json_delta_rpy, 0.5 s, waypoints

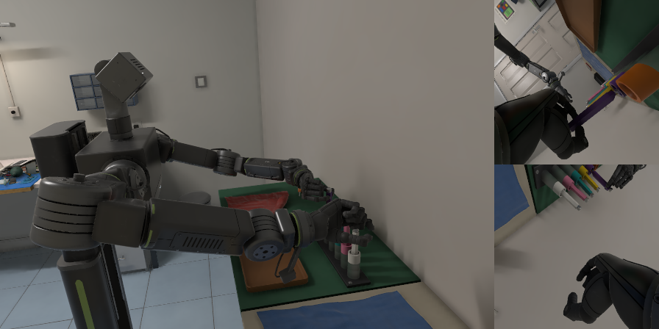R 560 -483 242, 84 -54 -4, 54 84 2, 13, tips 14 22 91, 14 57 92, 6 37 63, -8 34 55, -18 33 50. L 615 -144 157, 71 -70 -1, 70 71 -2, 5, tips 14 -25 90, 15 -49 91, 5 -38 52, -9 -35 47, -18 -35 43. Base. Camera 288 -980 564, 11 94 -32, 99 -14 -7

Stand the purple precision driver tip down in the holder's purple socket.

{"right": {"position": {"x": -0.2, "y": -0.2, "z": 0.0}, "rotation": {"roll": -0.3, "pitch": -0.5, "yaw": 0.0}, "grip": 0.17, "thumb": {"thumb_x": 0.0, "thumb_y": -0.4, "thumb_z": -0.1}, "index": {"index_x": 0.2, "index_y": -0.5, "index_z": -0.1}, "middle": {"middle_x": 0.0, "middle_y": 0.1, "middle_z": -0.4}, "ring": {"ring_x": 0.0, "ring_y": 0.0, "ring_z": 0.1}, "little": {"little_x": 0.5, "little_y": -0.9, "little_z": -1.3}}, "left": {"position": {"x": 0.0, "y": -0.5, "z": -29.6}, "rotation": {"roll": 0.0, "pitch": 0.0, "yaw": 0.1}, "grip": 0.00, "thumb": {"thumb_x": 0.8, "thumb_y": -5.2, "thumb_z": -2.3}, "index": {"index_x": 0.8, "index_y": 5.0, "index_z": -2.2}, "middle": {"middle_x": 0.0, "middle_y": 0.5, "middle_z": 0.7}, "ring": {"ring_x": -0.2, "ring_y": -0.2, "ring_z": -0.3}, "little": {"little_x": 0.5, "little_y": 0.8, "little_z": 0.5}}, "base": {"forward": 0.0, "left": -0.1, "turn_left": 0.0}}
